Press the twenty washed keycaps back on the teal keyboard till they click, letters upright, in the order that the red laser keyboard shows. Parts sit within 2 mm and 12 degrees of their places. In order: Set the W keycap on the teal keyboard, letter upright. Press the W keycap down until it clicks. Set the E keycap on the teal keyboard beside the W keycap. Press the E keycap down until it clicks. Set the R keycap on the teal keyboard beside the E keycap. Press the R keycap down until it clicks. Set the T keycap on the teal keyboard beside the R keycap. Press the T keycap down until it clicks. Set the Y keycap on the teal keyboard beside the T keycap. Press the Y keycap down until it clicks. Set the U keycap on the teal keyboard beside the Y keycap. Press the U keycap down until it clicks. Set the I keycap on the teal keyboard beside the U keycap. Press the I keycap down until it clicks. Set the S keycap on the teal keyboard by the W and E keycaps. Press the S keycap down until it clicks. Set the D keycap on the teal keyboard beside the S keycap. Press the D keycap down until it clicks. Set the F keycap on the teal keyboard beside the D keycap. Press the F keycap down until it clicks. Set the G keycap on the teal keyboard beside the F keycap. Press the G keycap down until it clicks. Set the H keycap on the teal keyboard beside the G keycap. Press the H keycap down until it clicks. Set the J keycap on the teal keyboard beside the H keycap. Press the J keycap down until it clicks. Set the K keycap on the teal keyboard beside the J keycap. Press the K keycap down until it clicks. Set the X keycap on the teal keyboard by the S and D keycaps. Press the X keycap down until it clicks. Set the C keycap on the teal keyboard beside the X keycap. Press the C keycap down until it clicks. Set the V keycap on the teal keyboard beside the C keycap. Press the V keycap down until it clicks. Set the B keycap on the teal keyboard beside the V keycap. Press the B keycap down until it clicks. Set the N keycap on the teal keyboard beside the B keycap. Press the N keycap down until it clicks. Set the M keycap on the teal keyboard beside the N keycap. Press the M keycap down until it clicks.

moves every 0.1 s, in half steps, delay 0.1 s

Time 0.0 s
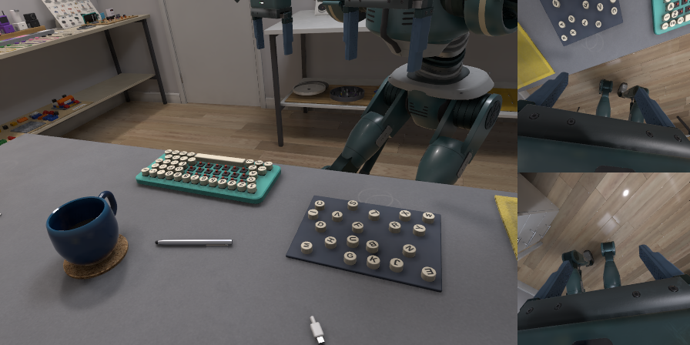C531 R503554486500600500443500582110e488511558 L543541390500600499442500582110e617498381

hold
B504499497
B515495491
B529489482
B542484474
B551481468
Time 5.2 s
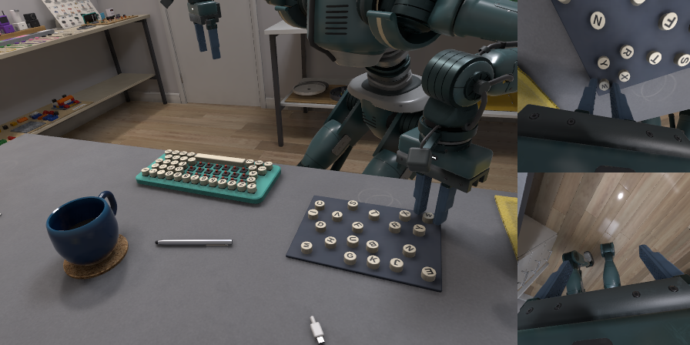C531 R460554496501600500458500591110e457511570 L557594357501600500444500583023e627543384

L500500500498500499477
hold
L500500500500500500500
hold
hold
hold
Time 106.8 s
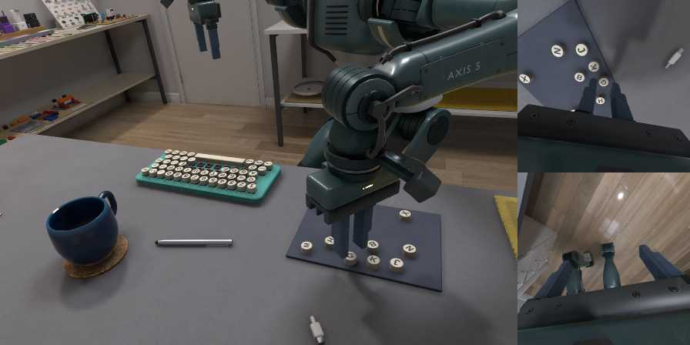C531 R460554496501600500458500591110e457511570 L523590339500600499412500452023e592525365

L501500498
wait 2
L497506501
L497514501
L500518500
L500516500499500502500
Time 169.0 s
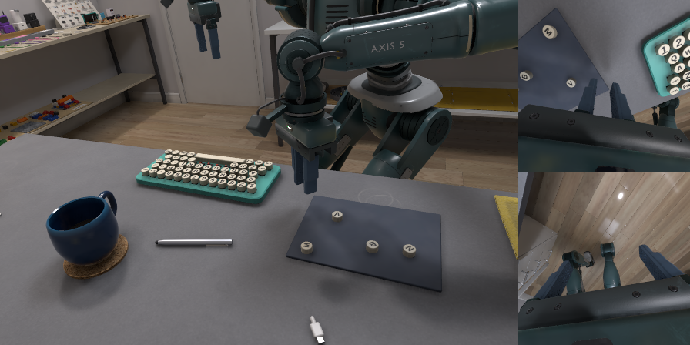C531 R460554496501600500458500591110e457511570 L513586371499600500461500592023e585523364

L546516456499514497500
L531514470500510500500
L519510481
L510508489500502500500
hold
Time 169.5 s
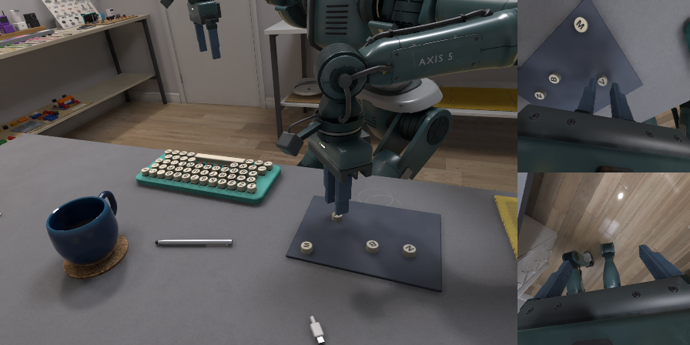C531 R460554496501600500458500591110e457511570 L522590362500600500470500595023e597527366

hold
hold
L500508500
L500518500498500499500
L500520500
L499516502
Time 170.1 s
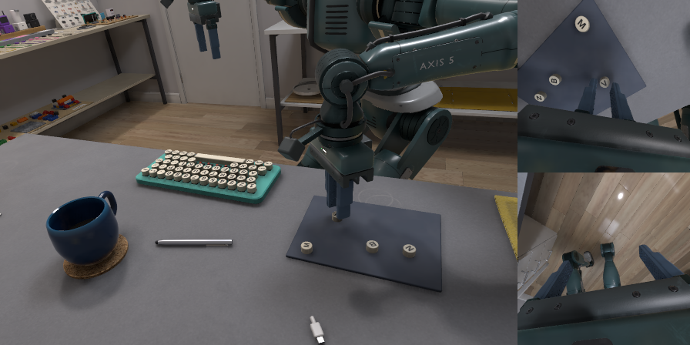C531 R460554496501600500458500591110e457511570 L522592362500600499470501595023e597527366

hold
L500504500
hold
hold
L500500500500500500477
hold
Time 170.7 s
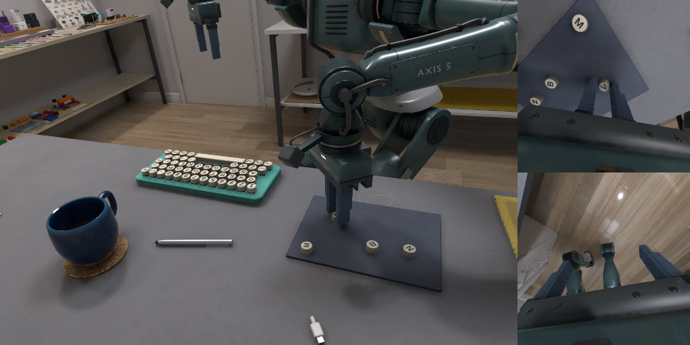C531 R460554496501600500458500591110e457511570 L522594362500600499470501595023e596527366

hold
hold
hold
hold
L500484500
L497468501
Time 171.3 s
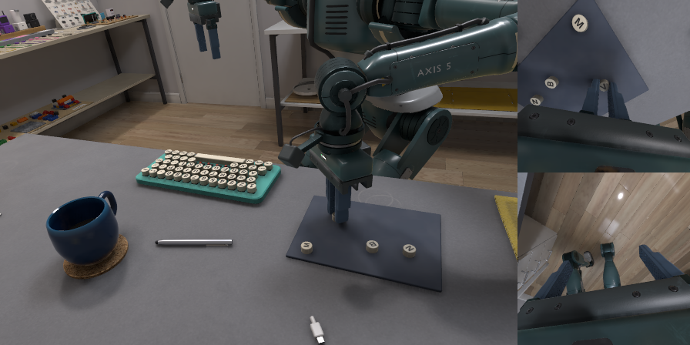C531 R460554496501600500458500591110e457511570 L522594362500600499470501595015e596527366

L491462510
L477464520
L459470537e456482492
L439474552e439474488
L421482567e415470489
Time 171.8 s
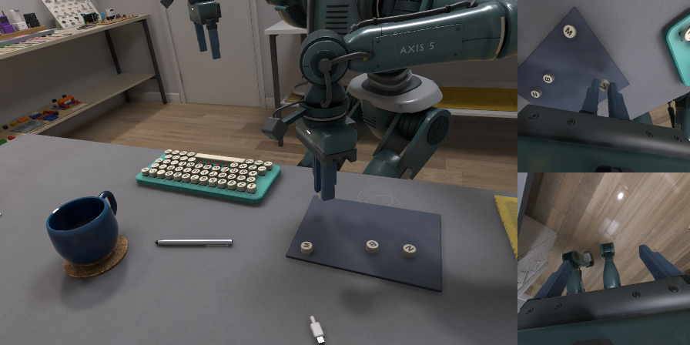C531 R460554496501600500458500591110e457511570 L516585368500600499470501595015e592525365

L411490578
L403498586
L399502589502500501500
L403504584e386484520
L411506578e392488528
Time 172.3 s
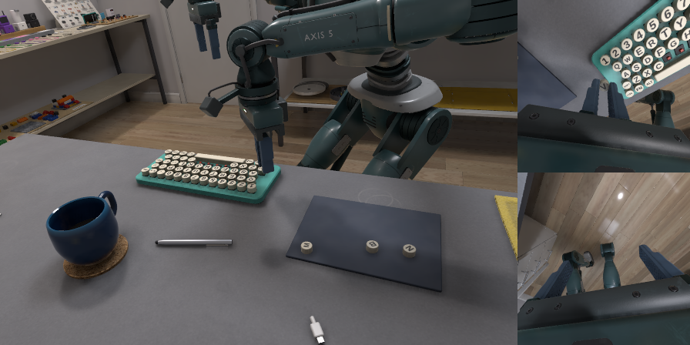C531 R460554496500600500458500591110e457511570 L491583389500600499470501595015e564519365

L423508568e410492530
L436510555e427496529
L453510540
L467508529
L480506517
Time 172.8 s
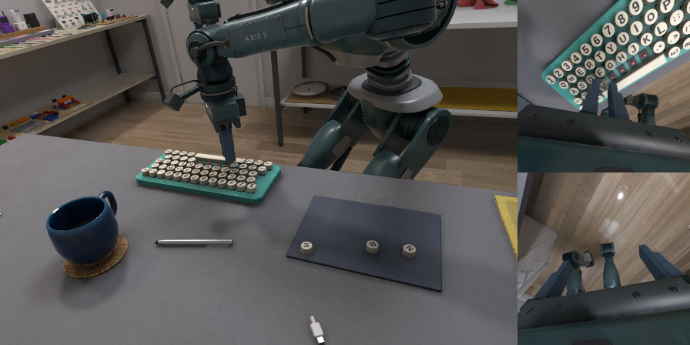C531 R460554496501600500458500591110e457511570 L474585405500600499470501595015e542517372

L489504509
hold
hold
hold
L500510500
L499518502501502503500
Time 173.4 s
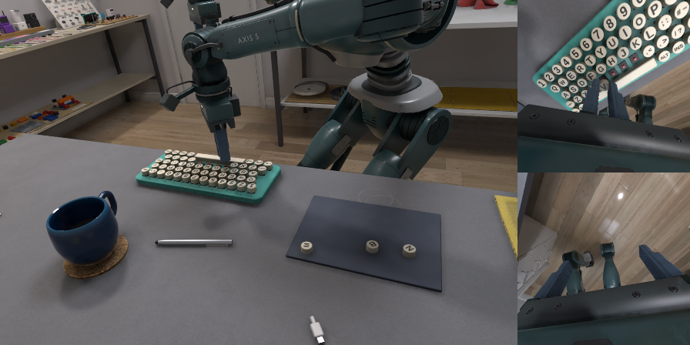C531 R460554496501600500458500591110e457511570 L472586406500600500470500595015e538518374

L500518500
L500512500500500500500
hold
hold
hold
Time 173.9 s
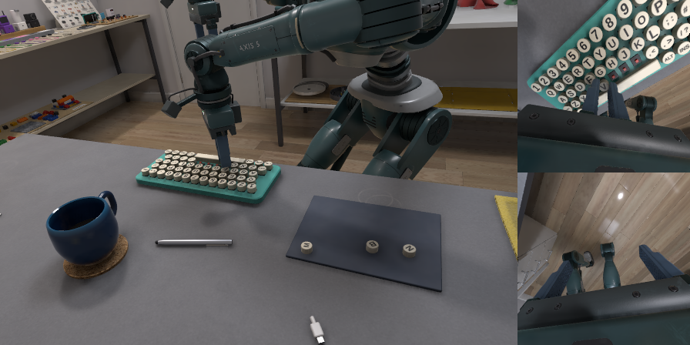C531 R460554496501600500458500591110e457511570 L472590407499600500471500596015e538519374

L500502500500500500510
L500502500500500500507
hold
hold
L500500500
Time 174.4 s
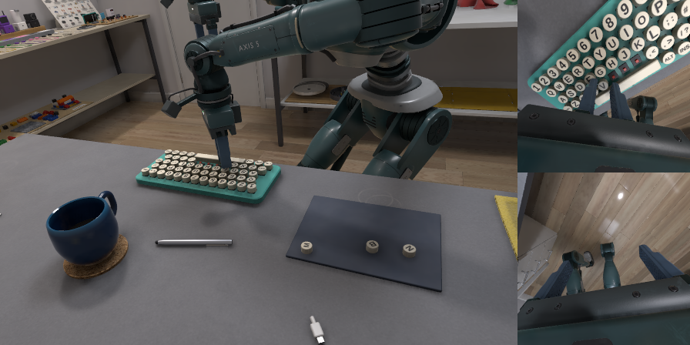C531 R460554496501600500458500591110e457511570 L472590407499600500471500596022e538519374

L500496500
hold
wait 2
L500500500500500500478
hold
hold
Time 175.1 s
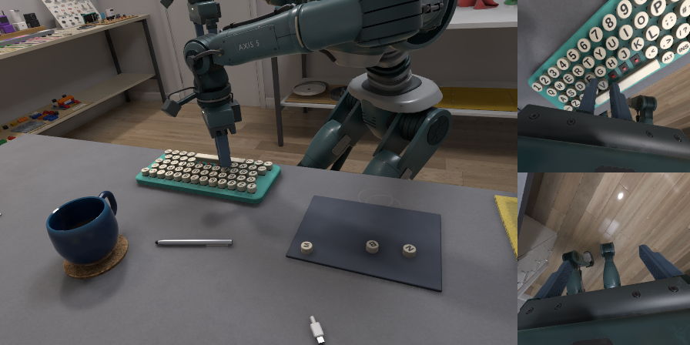C531 R460554496501600500458500591110e457511570 L472589407499600500471500596017e538519374

hold
hold
L499506497
L499512497
L501522498
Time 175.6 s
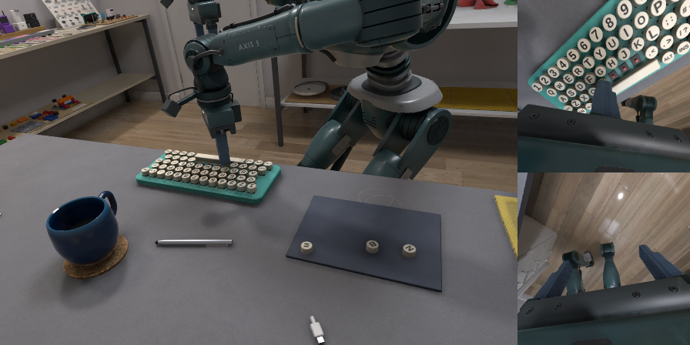C531 R460554496501600500458500591110e457511570 L472589406499600500471500596000e538519374

L501532498
hold
L501528498
L501512498
L501494498
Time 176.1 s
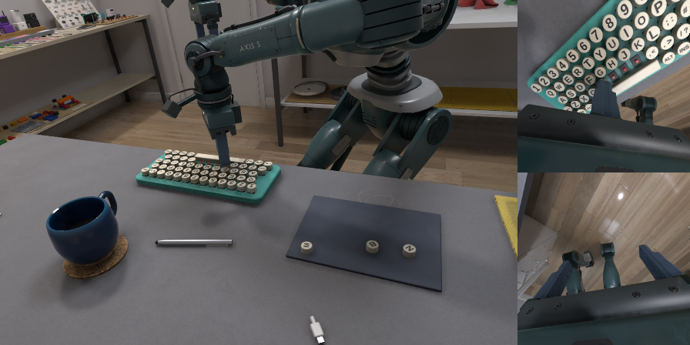C531 R460554496500600500458500591110e457511570 L472590406499600500471500596000e538520374

L501490498
hold
hold
hold
L506494496500500500523
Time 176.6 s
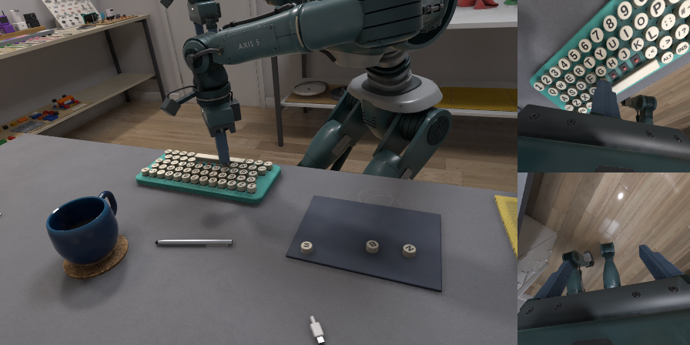C531 R460554496501600500458500591110e457511570 L472588406499600500471500596000e538519374

L513488487
L526486473e532488485
L539488458
L557490441
L570492426
